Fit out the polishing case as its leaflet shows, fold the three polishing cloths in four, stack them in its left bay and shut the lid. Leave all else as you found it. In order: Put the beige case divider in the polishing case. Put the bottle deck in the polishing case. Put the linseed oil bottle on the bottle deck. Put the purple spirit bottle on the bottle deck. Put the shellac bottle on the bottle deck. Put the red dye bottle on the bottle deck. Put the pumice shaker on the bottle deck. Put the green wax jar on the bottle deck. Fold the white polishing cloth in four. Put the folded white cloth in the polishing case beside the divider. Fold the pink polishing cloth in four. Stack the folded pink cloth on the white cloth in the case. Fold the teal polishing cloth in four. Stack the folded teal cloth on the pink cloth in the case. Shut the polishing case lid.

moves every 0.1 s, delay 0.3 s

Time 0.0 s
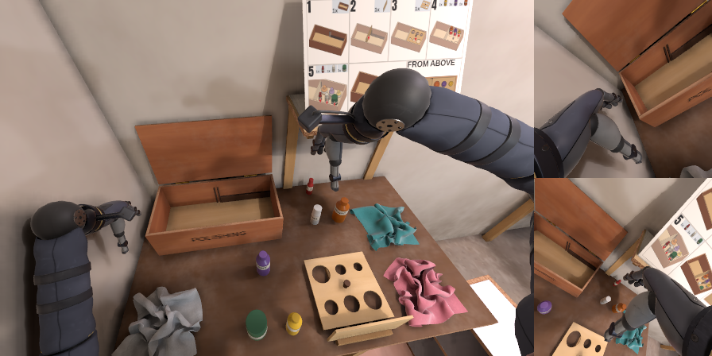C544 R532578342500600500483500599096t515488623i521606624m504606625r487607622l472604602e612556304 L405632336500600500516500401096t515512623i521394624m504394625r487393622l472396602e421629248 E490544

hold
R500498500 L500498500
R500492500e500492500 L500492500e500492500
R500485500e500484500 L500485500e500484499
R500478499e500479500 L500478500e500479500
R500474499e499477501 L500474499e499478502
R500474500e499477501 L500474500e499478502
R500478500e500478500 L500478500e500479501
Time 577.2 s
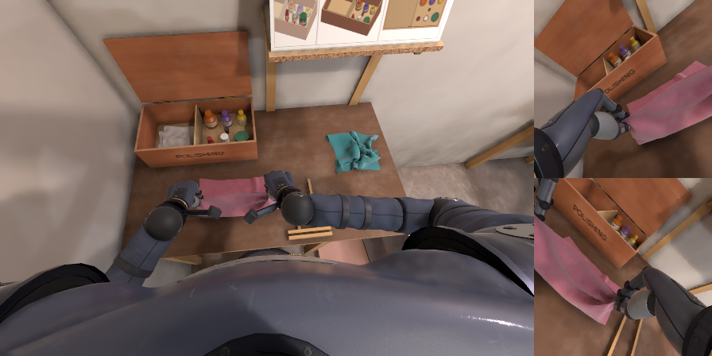C566 R504663313498600504471496596000t515537625i524549625m507549626r490543556l478542551e593613279 L447663308500600505511505401000t514461625i524452625m506451626r490457556l478458551e409617211 E494566

R497514519497501500500 L496513520498500499500
R497514518497501500500 L497514519497500500500
R497514517498500499500 L497514519497500500500
R497516516498500499500 L497515519497500500500
R498517516497500499500e491499509 L497516518498501500500
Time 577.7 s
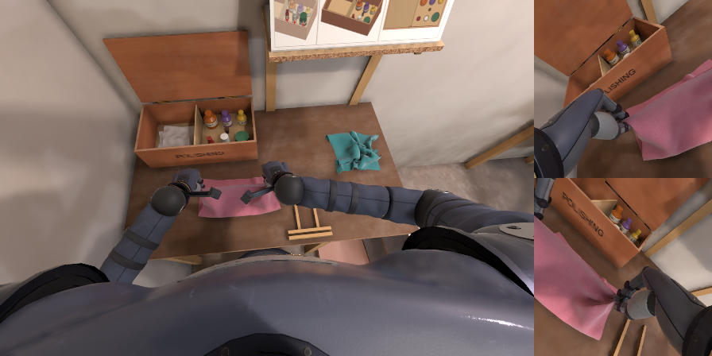C566 R502669323499600499473501596000t515537625i524549625m507549626r490543556l478542551e589613283 L445670319500600499511499401000t514461625i524452625m506451626r490457556l478458551e409621223 E494566

R498517515497501500500e491499509 L497517517498501499500
R498517515498501500500 L497518516497501499500
R498518513498501499500 L497519515497501500500
R499519512498501499500 L498519513498501500500
R499517510498501500500 L498517511498501500500
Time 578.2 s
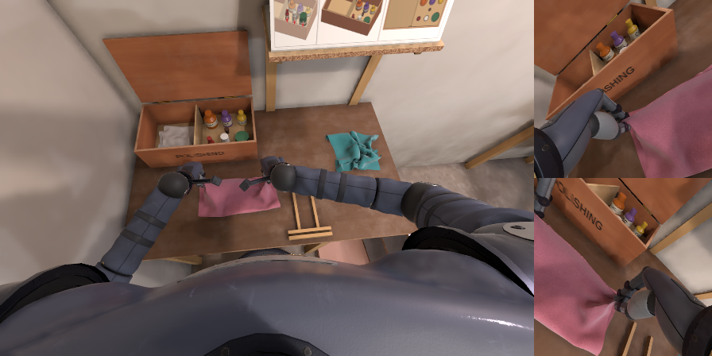C566 R501679332500600494474506596000t515537625i524549625m507549626r490543556l478542551e584613287 L443679328501600494510494401000t514461625i524451625m506450626r490457556l478458551e411623234 E494566

R499514509498502500500 L498514509498501500500
R499511507 L499511507499501500500
R499508504 L499508505
R500504502500500499500 L499504502
L500501501
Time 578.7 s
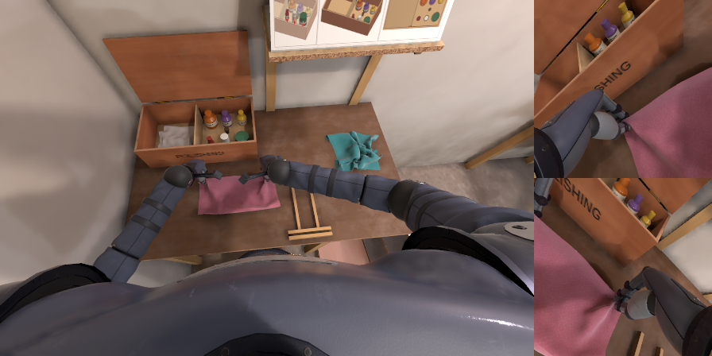C566 R500687337501599490476510597000t515537625i524549625m507549626r490543556l478542551e578614289 L442687334501599490508490401000t514461625i524451625m506450626r490457556l478458551e413623241 E494566

R501499500500500500500
hold
R500500500
hold
hold
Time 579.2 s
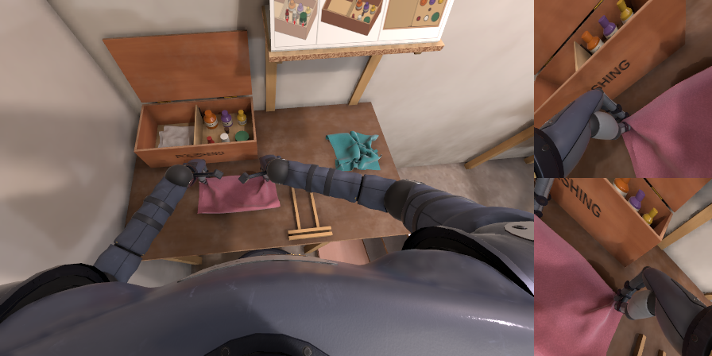C566 R500688337502599490476510597000t515537625i524549625m507549626r490543556l478542551e578614289 L442689334501599490508490401000t514461625i524451625m506450626r490457556l478458551e414623242 E494566

hold
R502502499 L496502499
R504504499 L493504498
R504504499 L494504498
hold
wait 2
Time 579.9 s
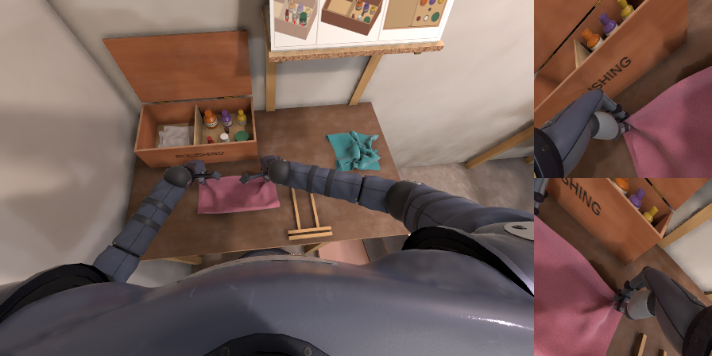C566 R501689337501599490476510597000t515537625i524549625m507549626r490543556l478542551e578615288 L440690334501599490508490401000t514461625i525451625m506450626r490457556l478458551e413623241 E494566

Rt501512496i499498499m499495497l500500501 Lt502484495i498505498m500505497r499500501
Rt500501498i500507501m500505499r500498503l501499503 Lt501497498i500492502m500495499r499500503l500500502
Rt500490499i501516501m500517499r500499505l501498507 Lt501511499i500484501m500483500r500502507l501503505
Rt500486499i501519500m499519499r500498506l500498505 Lt500517499i500480500m500481500r500503508l501503507
Rt500487501i500515500m499516500 Li500484498m500485500r500502506
Rt500493500m499507500r500500502l500500502 Li499491499r500501503l500500504
Rm500502500r500500502 Lm500498500r500500502
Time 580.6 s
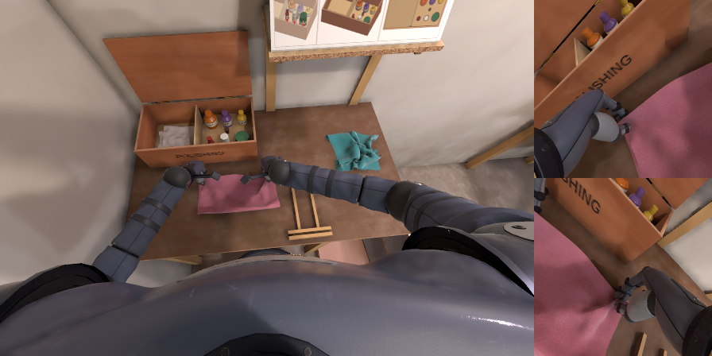C566 R501689337502599490476510597018t515530624i524563626m507564625r490541561l479540556e578615288 L440690334501599490508490401016t515468624i524438626m507436625r490459562l479461556e413623241 E494566

Rt500499500r500500502
Rr500500502l500500501
Rr500500502
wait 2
R502488499501500501500l501500501 L498488498501501500500
R505476498503499501500e515493502 L496477497503501500500
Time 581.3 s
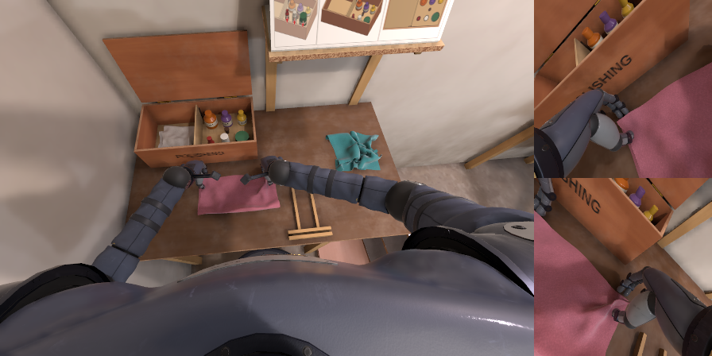C566 R501689337502599490476510597033t515523624i524571626m506571625r490541566l478539559e578615288 L440690334501599490508490401033t515477624i523430625m507429625r490460566l478461560e413623241 E494566

R507472497505496501500 L496473495504501500500
R506473495505494501500 L498474492505502500500
R505474494504493501500 L499473492505503500500
R504476494504493501500 L499475492504504500500
R503486496503495501500 L499485495
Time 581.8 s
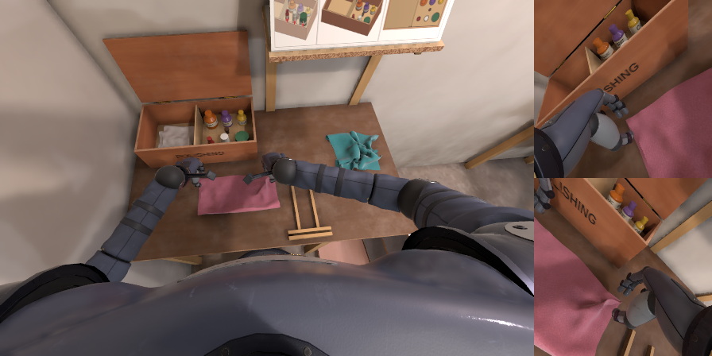C566 R504679336500600496471504596033t515523624i524571626m506571625r490541566l479539560e586612288 L439679332501600496506496400033t515477624i523430625m507429625r490460566l478461560e408621236 E494566

R501495499 L500495498501501500500
hold
hold
hold
hold
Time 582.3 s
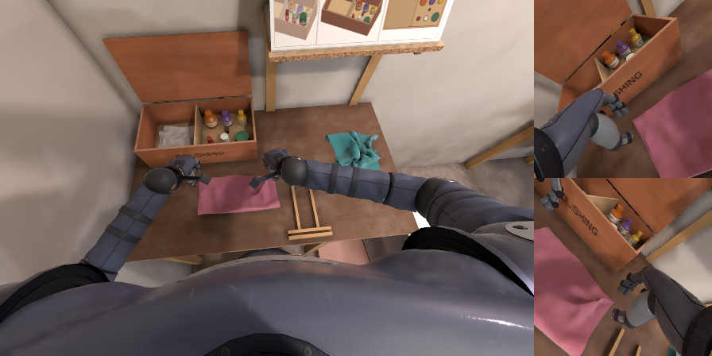C566 R505672334499600500464499593033t515523624i524571626m506571625r490541566l479539560e591609288 L439673330501600500502500400033t515477624i523430625m507429625r490460566l478461560e405619233 E494566

L500500500
Le515507494
Le527512490
Le531513490
Le526510492
hold
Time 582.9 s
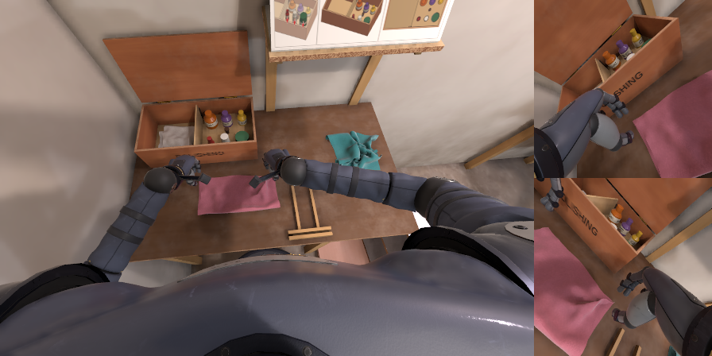C566 R505672334499600500465500593033t515523624i524571626m506571625r490541566l479539560e591609288 L439673330501600500502500400033t515477624i523430625m507429625r490460566l478461560e410622230 E494566

hold
hold
hold
L500500500
R501500499500499500500t500495500i500505500m500505500 L501500500t500506500i500494500m500494500
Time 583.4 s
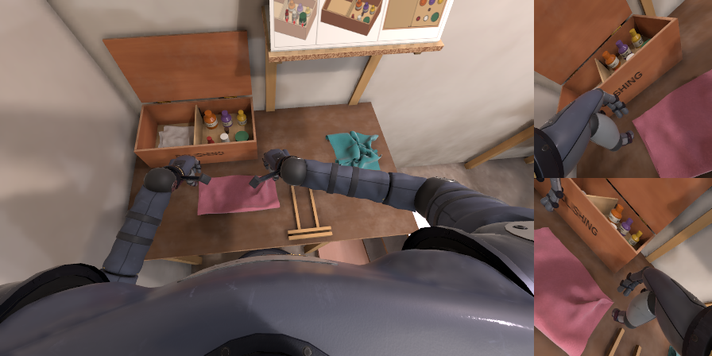C566 R505672334499600500464500593033t515523624i524571626m506571625r490541566l479539560e591609288 L439673330501600500502500400033t515477624i523430625m507429625r490460566l478461560e417624228 E494566

R500500497500497500500 L503500500500503500500i500493500
R500500495500494500500 L506501501500506500500m500495500
R500499492500491500500 L508501501501509500500
R501499489500489500500 L510501502501511500500t500501500
R501499488500488501500e511491503 L512500502500512500500
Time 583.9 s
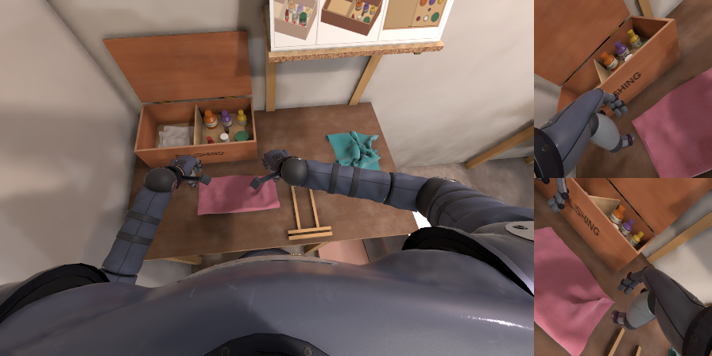C566 R505672333499600500460500592042t515519624i524575626m506575625r490541566l479539560e592609288 L440673330500600500498500400044t515482624i523423625m507424625r490460566l478461560e416624229 E494566

R501500489500488501500 L512500502500512500500
R500500489500488500500 L512501501501512499500
R500499488500488500500 L511501501501512499500
R500499489500488500500 L511501501500512499500
R501499489500488500500 L511501502500512500500
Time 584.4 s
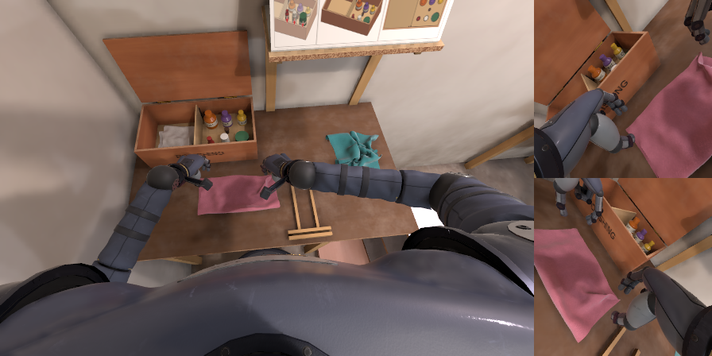C566 R505672327499600500441499581042t515518624i524575626m506576625r490541566l479539560e597605289 L446673331500600501476501403045t515483624i523423625m507423625r490460566l478461560e410622233 E494566

R501499489501488501500 L511501502500511500500
R501500488500488501500 L511501502501512500500
R501500489500488500500 L509501501501512500500
R500499489500488500500 L507501501500512499500
R500499489500489500500 L507501501500512499500
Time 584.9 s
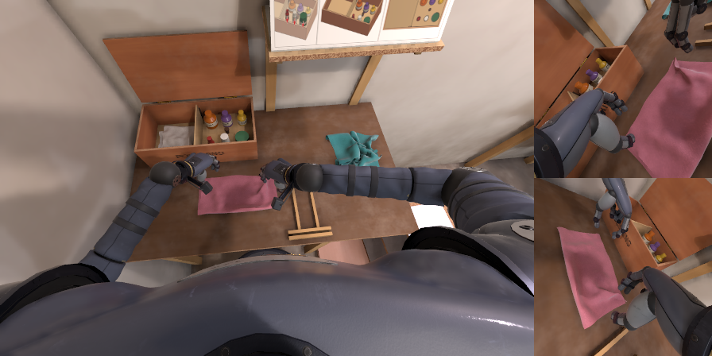C566 R505672321498600501425498566042t515518624i524575626m506576625r490541566l479539560e601601290 L452674332501600501455502411045t515483624i523423625m507423625r490460566l478461560e406620238 E494566

R500499489500489500500 L507501502500512500500
R500499489500488501500 L507501501500512500500
R499500490500488501500e501489511 L507501501500512500500
R494501491500488500500 L507501501500511500500
R488502493500488500500 L507501501500512499500
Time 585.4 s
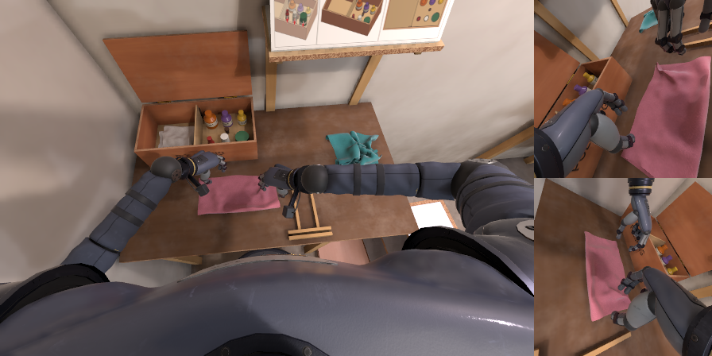C566 R505671315498600501412498548042t515518624i524575626m506576625r490541566l479539560e603596293 L456675333501600502436502423045t515483624i523423625m507423625r490460566l478461560e402617245 E494566

R483503494500488500500 L507501501499512499500
R480504495500488500500 L507501502500512500500
R480504496500488500500 L507501501500512500500
R481504496500488500500 L507501500500512500500
R481504495500488500500 L507501501500512500500
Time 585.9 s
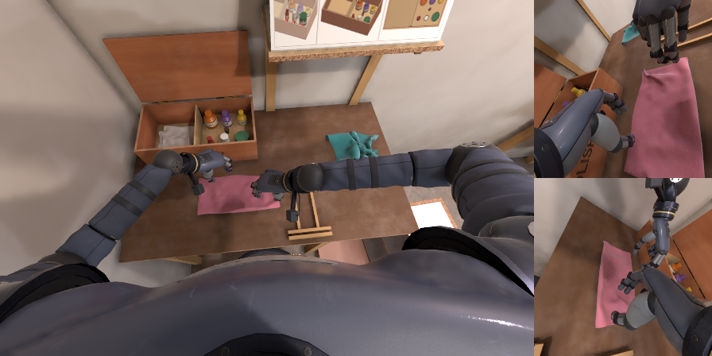C566 R499672311498600501404497527042t515518624i524575626m506576625r490541566l479539560e597593301 L460675334502600501421502439045t515483624i523423625m507423625r490460566l478461560e401615252 E494566

R480504495500488500500 L508501501500512500500
R480504495500488500500 L507501500500511500500
R479506496500489500500 L507501500500511499500
R476510497500490500500 L506501500500512500500
R474514498500491500500 L507500500500512500500
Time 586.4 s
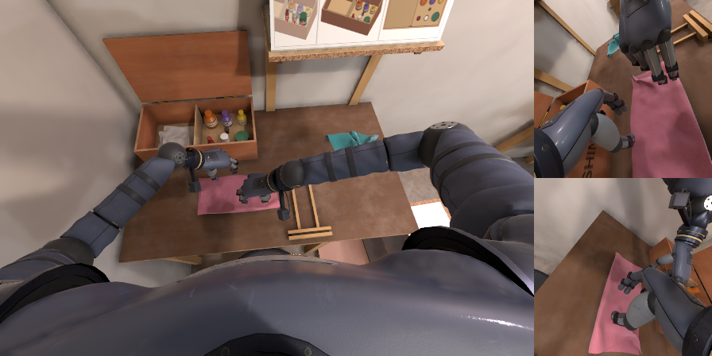C566 R488675309497600500400497505042t515518624i524575626m506576625r490541566l479539560e584590311 L464676334501600501409502458045t515483624i523423625m507423625r490460566l478461560e401614258 E494566

R474519500500494500500 L507501500500512500500
R477522501500496500500 L506501500500512500500
R485523500 L506501500499510500500
R493521501500499500500 L506501499500508500500
R498518500e490509494 L505501499500506500500
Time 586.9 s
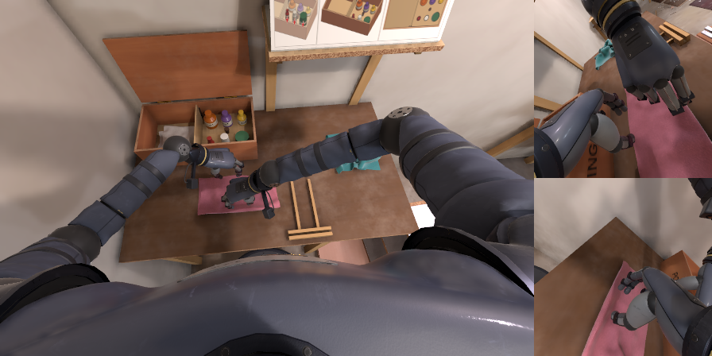C566 R475683308498600500400498491042t515518624i524575626m506576625r490541566l479539560e565590317 L467676334502600501402502479045t515483624i523423625m507423625r490460566l478461560e404613264 E494566

R500512500e497509494 L503500499500504500500
R500506499 L501500500500502500500
hold
Ri500500499 L500500500
hold
